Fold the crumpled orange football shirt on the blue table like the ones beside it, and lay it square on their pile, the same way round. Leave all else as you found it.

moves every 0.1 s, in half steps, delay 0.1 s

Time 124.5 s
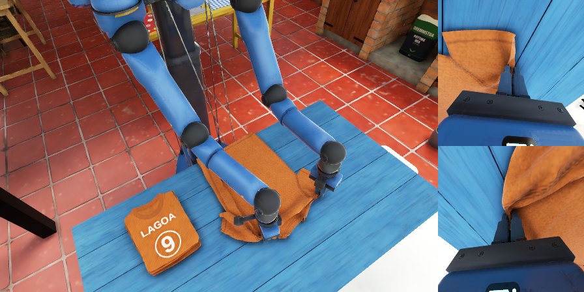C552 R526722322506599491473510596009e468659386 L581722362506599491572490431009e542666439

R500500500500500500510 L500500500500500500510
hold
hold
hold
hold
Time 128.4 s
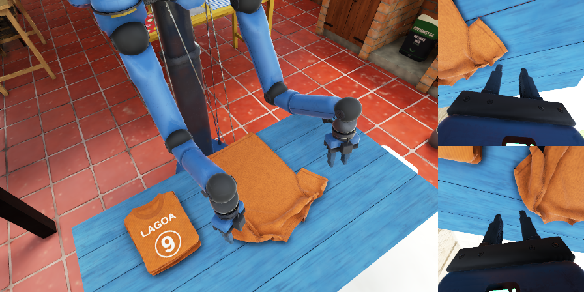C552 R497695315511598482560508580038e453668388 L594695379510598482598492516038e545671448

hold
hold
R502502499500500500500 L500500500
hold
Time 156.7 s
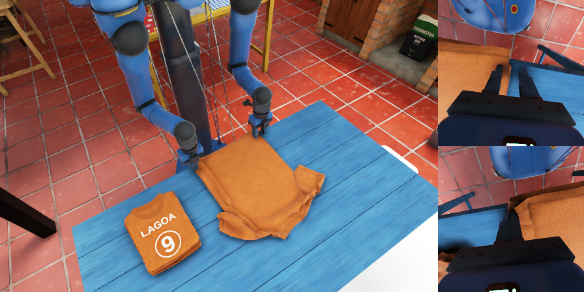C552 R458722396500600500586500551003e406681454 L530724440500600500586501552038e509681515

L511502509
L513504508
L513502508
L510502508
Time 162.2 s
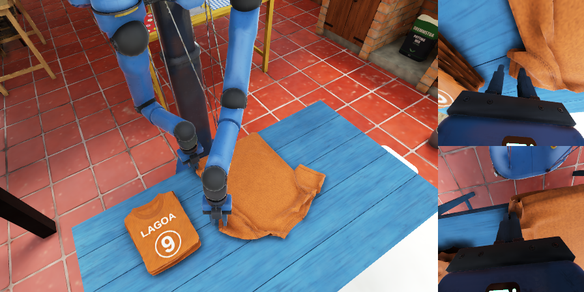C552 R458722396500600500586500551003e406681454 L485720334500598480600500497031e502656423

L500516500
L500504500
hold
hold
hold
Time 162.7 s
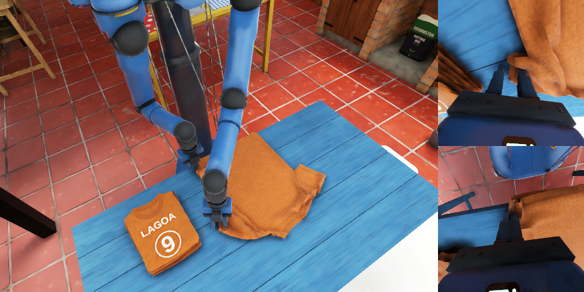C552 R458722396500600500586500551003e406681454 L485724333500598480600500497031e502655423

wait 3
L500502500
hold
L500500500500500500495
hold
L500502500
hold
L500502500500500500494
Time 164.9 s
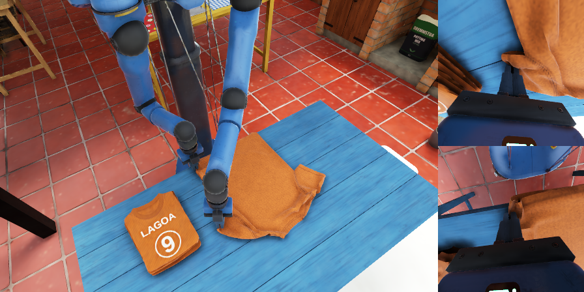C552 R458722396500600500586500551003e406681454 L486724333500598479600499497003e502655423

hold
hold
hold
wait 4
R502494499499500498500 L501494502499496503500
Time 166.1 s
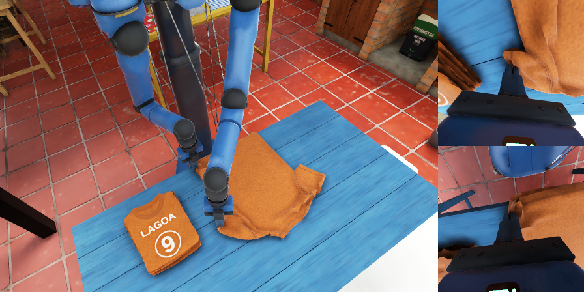C552 R458720396502600498586500551003e405681454 L486720333499598479600501503003e503656424

R504486502496500498500 L508470504499490503500
R507486503496500498500 L511470505499488503500
R508484504495500496500 L513470508499488503500
R509484506495500496500 L517470510499488503500
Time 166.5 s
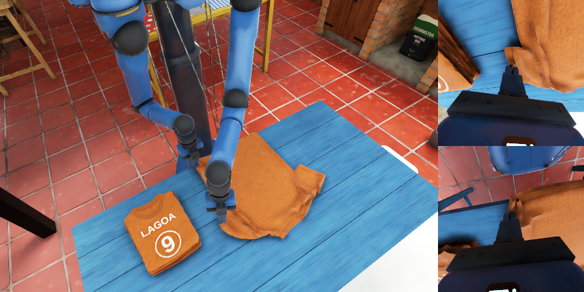C552 R459717396504600495586500552003e403680454 L488713334499598478599503511003e504658425

R510484508495500496500 L520468511499486503500
R511484509495500496500 L522470511499486503500
R513486508495500496500 L526472514499486503500
R516486509495500496500 L529472514499486503500
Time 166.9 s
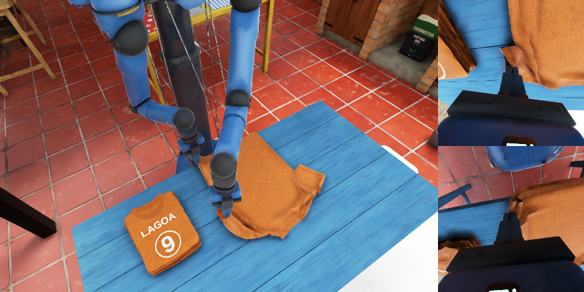C552 R462713398506599491586499552003e401680454 L493707337499597478598506521002e506661428

R517486510495500496500 L531474517499486503500
R518488512495500496500 L535478520499486503500
R519490514495500496500 L535480520498486504500
R522490514495498496500 L538482520498484504500
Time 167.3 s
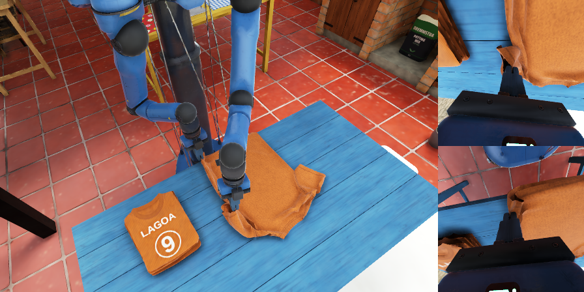C552 R466711400509599487586499552003e398680451 L500701341499597476595508532002e509664431

R522492514495498496500 L541484521499484503500
R522494514495500496500 L542490522499484503500
R522496514495500496500 L542492522501484504500
R522498514 L543496524500486507500
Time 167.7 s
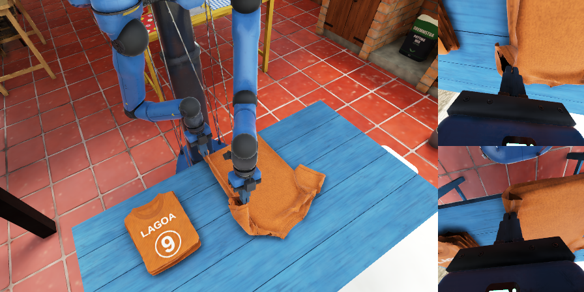C552 R471709404512598482585499552003e396680446 L510698346499597476589512544002e514668436

R522500514500500500500 L542500522501488509500
R522502514502500503500 L542504522501486509500
R522502514504500502500 L541508521501486509500
R522504514 L538512520501488509500
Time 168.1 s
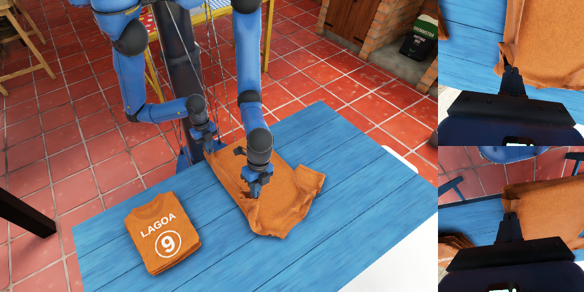C552 R475709407511598483585500552003e398681443 L518698351496597476584517552002e518670439

R521506513503500501500 L536514521502488511500
R518508512504500502500 L535516520501486509500
R515510511 L531520517501486509500
R516510509503500501500 L528522517501488509500
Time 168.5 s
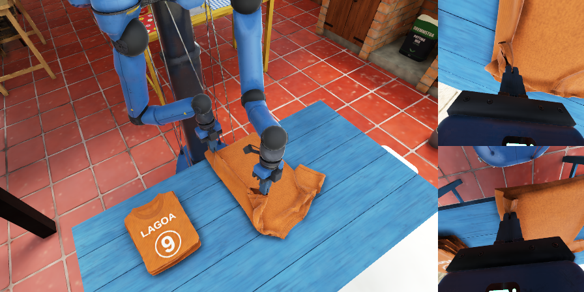C552 R479711409510598485585499552003e402682440 L526702355491597476577522560002e522673443

R516512509504500502500 L527524515501488509500
R513512508 L523526513501488509500
R510512508501500502500 L520528511501488509500
R509512506503500501500 L518528509502490506500
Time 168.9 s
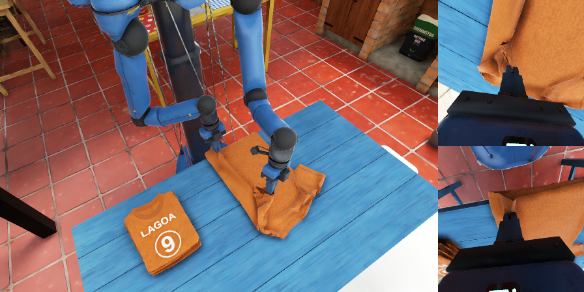C552 R483714411509599487585499552003e405683438 L532707358486596476569527567003e525675447

R508514504503500501500 L515528507500490507500
R505514504 L512528507500490507500
R503512505501500502500 L509526506500490507500
R502512503 L506526505502490506500
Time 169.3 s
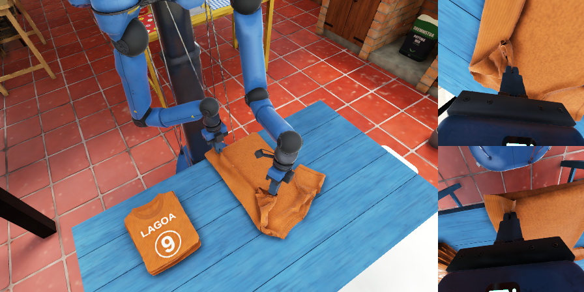C552 R484717412508599488585499552003e406683438 L535714360483595475562530572003e526676449

R504512502503500501500 L505526504502490506500
R501512502503500501500 L504524502502492506500
R500510500 L501520502501494504500
R500506500 L500512500499496503500
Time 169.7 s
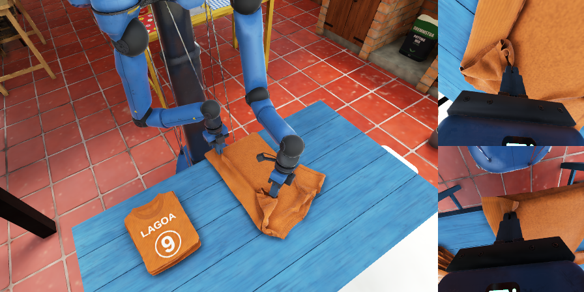C552 R485720413507599490585499552003e406683438 L536720360480595475555532577003e527676451

hold
hold
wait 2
L503490498
L507482493
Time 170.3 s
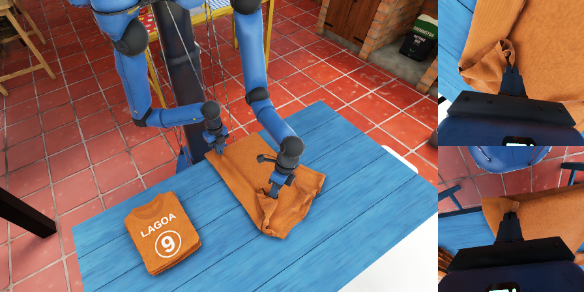C552 R485720413507599490585499552003e406683438 L536720360480595475555532577003e527677451

L509482492
L510484493
L510486493
L510488493
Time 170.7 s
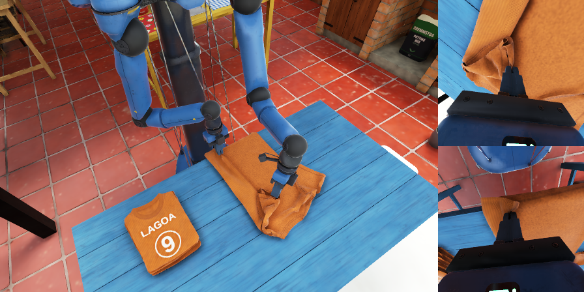C552 R485720413507599490585499552003e406683438 L538717359479595475555532577003e528675449

L509492496
L508496497
L507498495
L507500495
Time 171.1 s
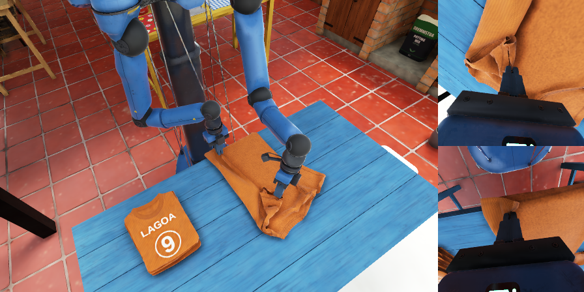C552 R485720413507599490585499552003e406683438 L540715358479595475555532577003e529674448

L508502497
L508502497
L508504497
L509506499
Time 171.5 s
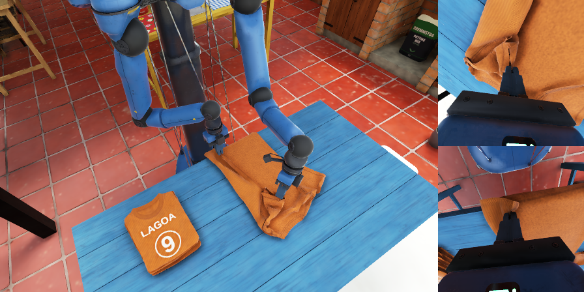C552 R485720413507599490585499552003e406683438 L542716357479595475555532577003e530674447

L507508500
L507510500
L507512500
L507514500
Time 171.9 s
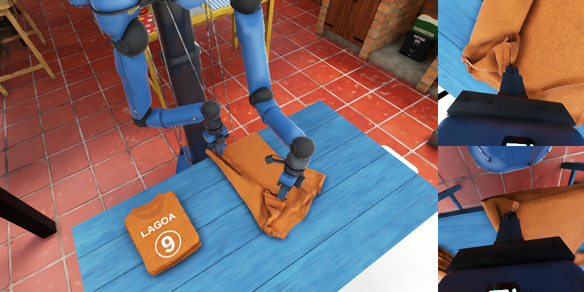C552 R485720413507599490585499552003e406683438 L543718357479595475555532577003e531674446

hold
hold
hold
hold
hold
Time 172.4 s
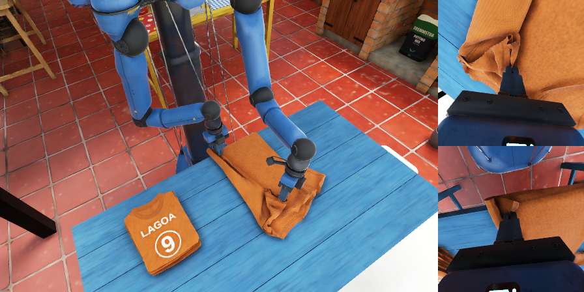C552 R485720413507599490585499552003e406683438 L544719357480595475555532577003e531674446

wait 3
R498492501 L491484501499506496500
R497482499497500499500 L481466504499510491500
R496480498494500499500 L475462503499512488500
R493480497495500496500 L471464500499512488500
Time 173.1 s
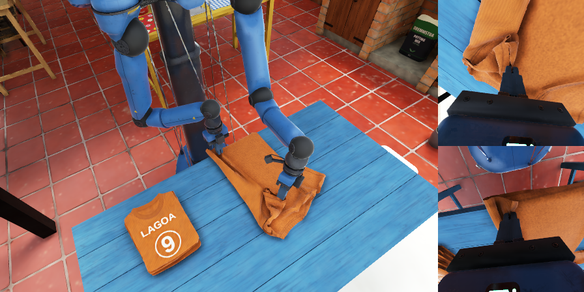C552 R485718413507599489585500552003e406683437 L542716357482595475559531575003e530674447

R492482496495500496500 L470466499498512489500
R491484494495500496500 L469468497498512489500
R491484494496500498500 L469470494499512488500
R491484494496500498500 L467472494500512490500
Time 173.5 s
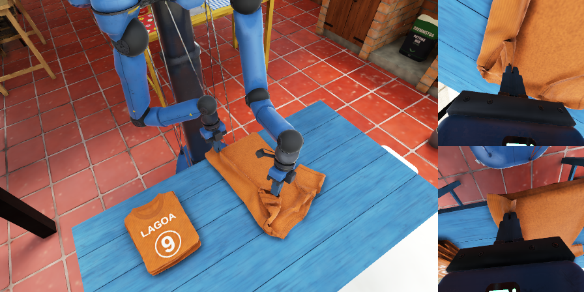C552 R483714412510598485585499552003e404683438 L536708357488596475568526568003e526674446

R488484493496500498500 L463474492499514491500
R485484493496500498500 L459476489499516491500
R483486490496500498500 L457476486499516491500
R482486488 L453474484499516491500
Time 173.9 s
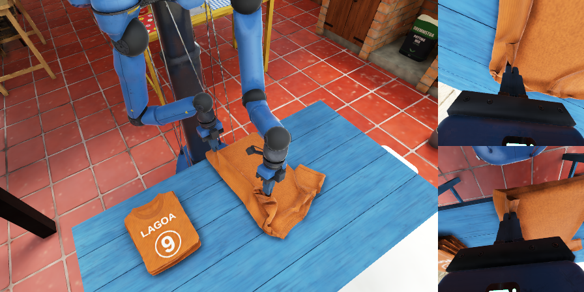C552 R480711410512598482585499552003e401682439 L528702355493597476577521560003e522673444

R479486487497500499500 L450476483498516489500
R477488487496500498500 L452482482498516489500
R477492487 L452486479499516491500
R478494486497500499500 L454490478499516491500
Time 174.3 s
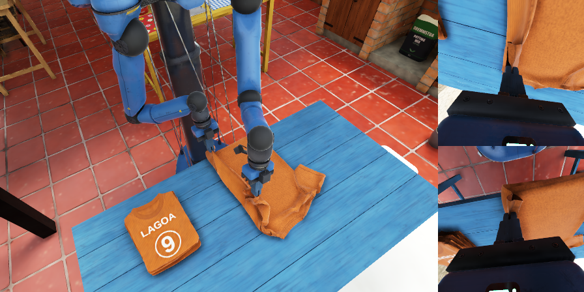C552 R475708407513597480585499552003e396681442 L516697350498597475586515549002e516670438

R477498484500500500500 L456498479500516493500
R475504485504500502500 L458506481501516494500
R477508484 L458512481502516496500
R477510484504500502500 L459514479502516496500
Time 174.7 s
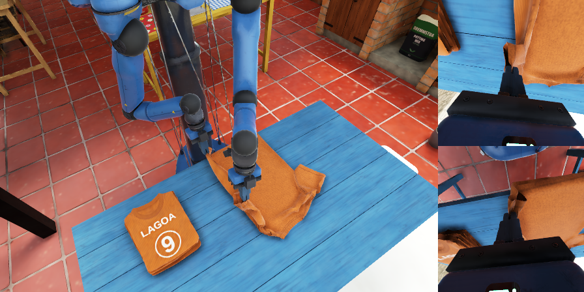C552 R470708404513597481585499552003e395680446 L507697346500597476591510540002e513668436

R475512485505500504500 L462518480501516494500
R475512485505502504500 L462520480499516496500
R478514486505502504500 L466522482501516497500
R481516486503500505500 L469522483501516497500
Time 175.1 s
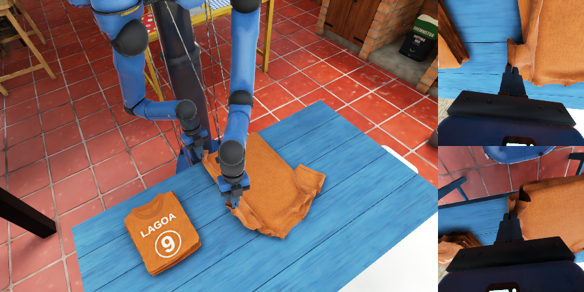C552 R465711400510598484586499552003e397679453 L497702341500597477596506527002e508664431

R482516488505500504500 L473526482501514497500
R483518490505500504500 L475530485501514497500
R486522490505500504500 L475530485502512499500
R487522492506500505500 L478532486502512499500
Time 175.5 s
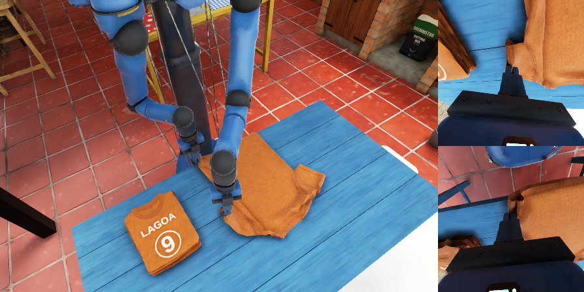C552 R461714398508599488586500552003e399679455 L492707338500597478598504517002e506662429

R490516492506500505500 L485526489501512497500
R492512496507500503500 L491518494501510497500
L496508498500506500500
hold
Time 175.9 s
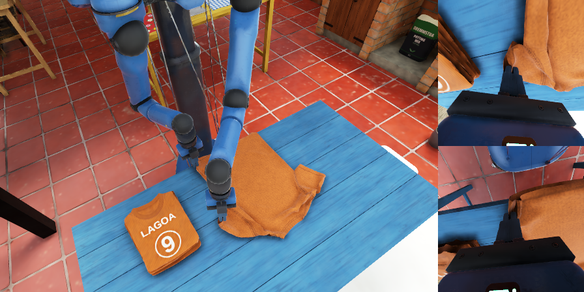C552 R459718396505600493586500552003e402680456 L488713335500598479600502509002e504659426

R504494502497500499500 L504492502498496501500
R507490503493500497500 L509486506498490501500
R509486506492500496500 L515480511501488502500
R511482509494500495500 L521474513501488502500
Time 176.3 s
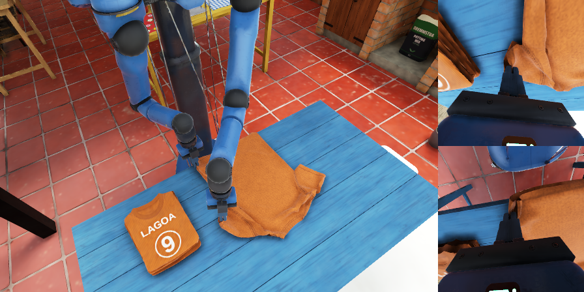C552 R460717396505599491586500552003e401679456 L489712336499598478599503511002e504660427

R515480511495500496500 L523472513498488501500
R517482510495500496500 L527474515498488501500
R517484510495500496500 L528476517499486503500
R516486513495500496500 L529476514498484504500
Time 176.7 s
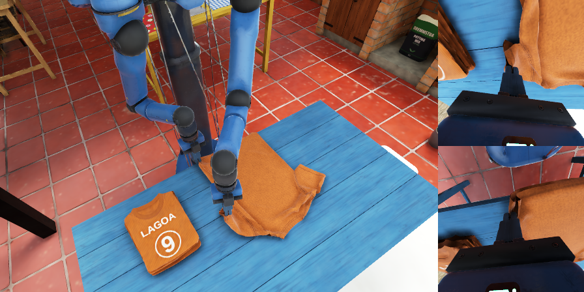C552 R463713399509599486586500552003e397679453 L495706339500597477597505522002e507664431

R518488512 L532478515498484504500
R519488514498500497500 L534480518501484504500
R522488514496500498500 L537480518501484504500
R522490514496500498500 L538482520498484504500
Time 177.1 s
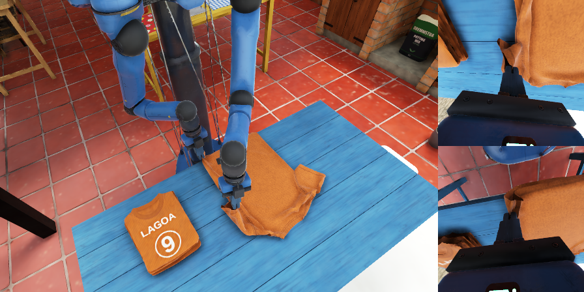C552 R467710402511598483586499552003e395679449 L502701343500597476594509534002e511666433

R521492513496500498500 L538488520498484504500
R519496514 L540492519499484506500
R522500514 L538498520500484507500
R522502514 L538504520501484509500
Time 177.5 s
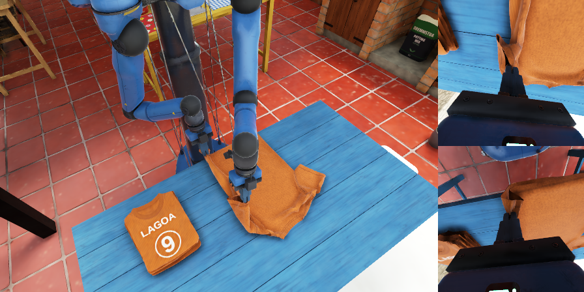C552 R471709404512597481586500552003e395680445 L510698347499597475589512543002e514669436

R522504514 L541510521501484509500
R523506513503500501500 L544510521500484510500
R523508513 L542514522501484512500
R522508514503500501500 L539516522502486511500
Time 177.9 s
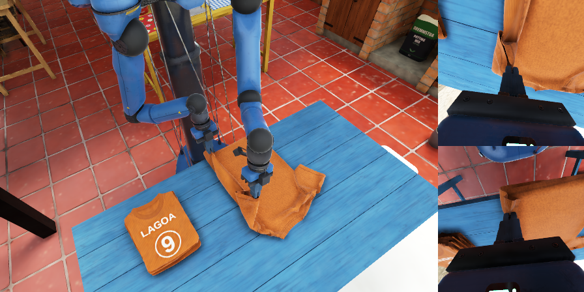C552 R476710407512597481586500552003e398681441 L519700351495597475582518554002e518672441

R519508514 L534518518502486511500
R515510511503500501500 L529518514500484510500
R513510508504500502500 L526518514500486510500
R512510507 L522520514501490509500
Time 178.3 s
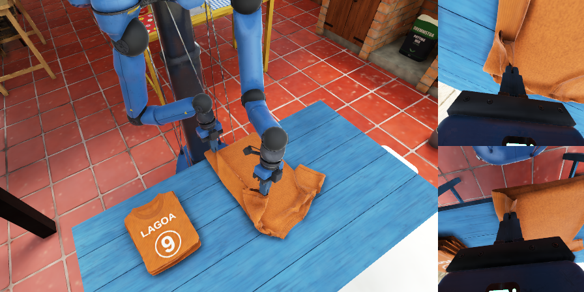C552 R480712410511598483586499552003e401682439 L526704355490596475574524563002e522674445

R512510507504500502500 L521522513502492506500
R509512506504500502500 L520522511502492506500
R509512506504500502500 L517524510500492507500
R509512506504500502500 L514528510500492507500
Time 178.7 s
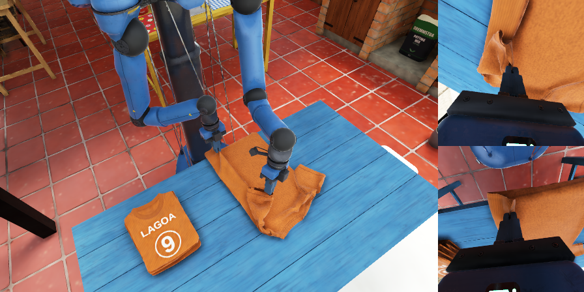C552 R483715412509599486586500552003e404683438 L531709358486596475567528568002e525675448

R506514505504500502500 L513530508501492509500
R505514504504500502500 L512530507501492509500
R504516502504500502500 L509532506502492506500
R502516503504500502500 L505530504502492506500
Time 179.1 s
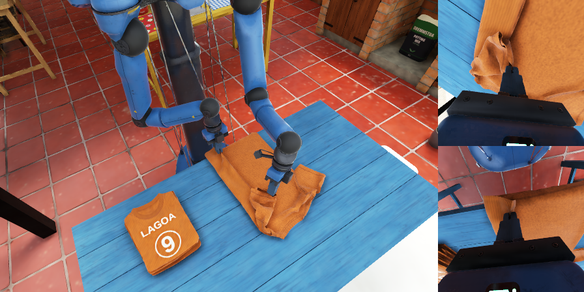C552 R484718413508599488586500552003e406683437 L534715360481595475561531573003e526676451

L503518501
R500502500
hold
hold
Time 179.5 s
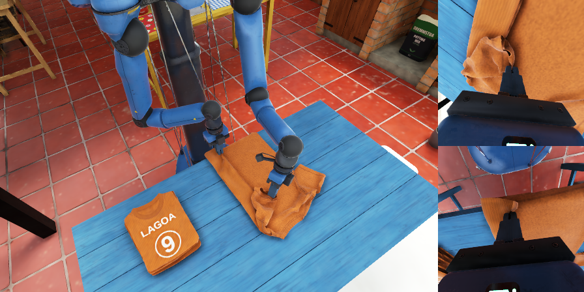C552 R485720413507599490586499552003e406683437 L535720360480595475558532575003e526677451

R500500500500500500510 L498498501500500500510
R500500500500500500506 L500500500500500500506
L501500502
hold
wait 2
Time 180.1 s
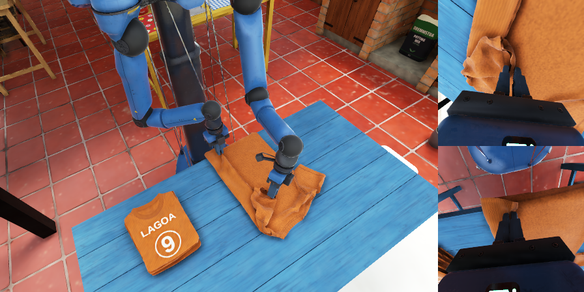C552 R485720413507599490586499552007e406683437 L535719360480595475558532575007e526677452

R500498500500500500507 L499500498500500500508
hold
L500498500
hold
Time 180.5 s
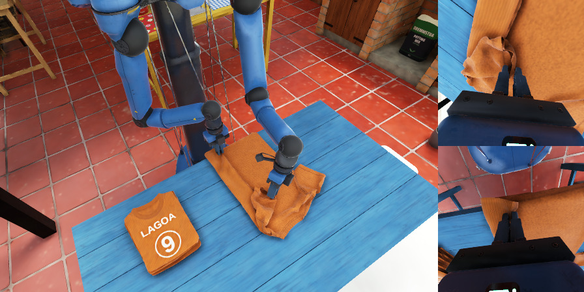C552 R485720413507599490586499552007e406684437 L535720360480595475558532575015e526677451

hold
hold
R500500500500500500508 L500500500500500500507
hold
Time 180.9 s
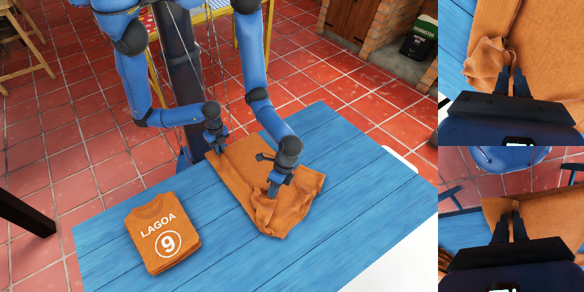C552 R485720413507599490586499552021e406684437 L535719360480595475558532575021e526677451

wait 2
R499498503 L500498500
R501494502497498499500 L501492502501502497500
R503488501496498498500 L504482502500502493500
R504478502495500496500 L507472503500502493500
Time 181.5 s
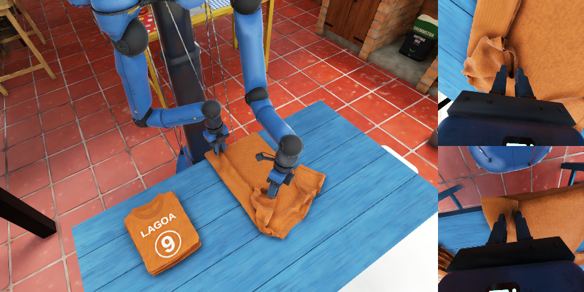C552 R485719413507599489585500552022e406684437 L535718361481595475559531574022e526677451

R503474505493500497500 L509466503500502493500
R505474504493500497500 L512468504500502493500
R504476502495500496503 L511478505500502493503
R503480498495498496500 L512488511502502492500
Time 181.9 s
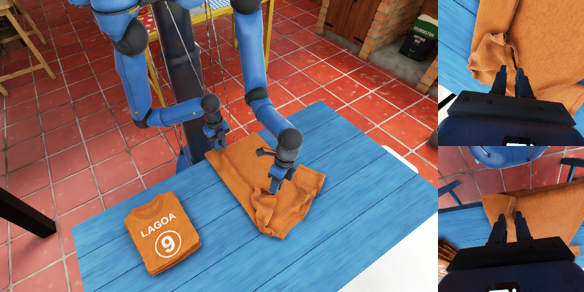C552 R486713414510598484585500552022e407684436 L538711361487596475562528573022e526676451

R503484493496496498504 L511494517502504489504
R507486488494496499500 L512496525501504487500
R509488484493496497505 L511498534499504488500
R508488480493496497500 L512498543502506489500
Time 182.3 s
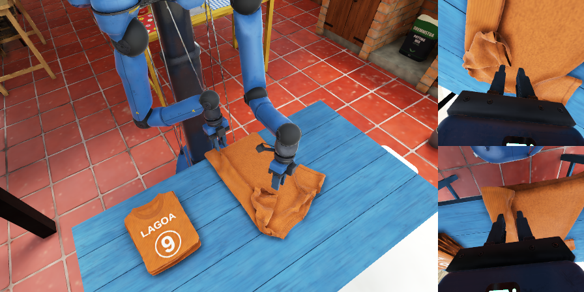C552 R487710412512597481584500555028e407684436 L540710366494597476566522572026e526677453

R510488476494496499500 L512498550502504489504
R512490472496496498500 L512498553501504487500
R515492468495496496504 L510500556501504487500
R516490467493494497500 L508500558501504487500
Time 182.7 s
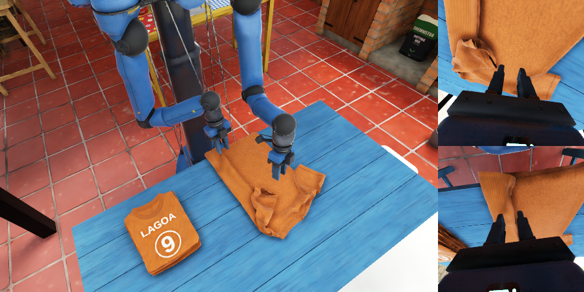C552 R490708406514596478582501557032e410684436 L543710377502597477570516570030e524681461

R515490468494494499500 L507500560500504490504
R516492467494496499500 L505498560500504490500
R519492468493496497504 L503498558501506487500
R519492468493496497500 L501500555501506487500
